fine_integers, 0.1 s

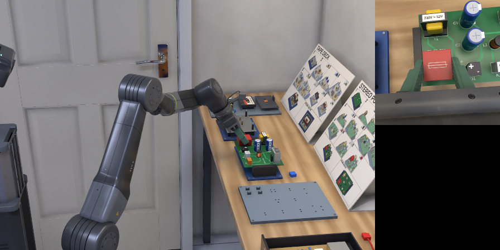R 581 502 867, 57 0 -82, 0 -100 0, 43. Base. Camera 201 -1219 1728, 9 90 -42, 99 -11 -1
58072,50183,86720,-29997,74,-9296,4316,0,0,0

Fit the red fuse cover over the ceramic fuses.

58038,50103,86310,-29992,82,-9301,3330,13,-3,-1
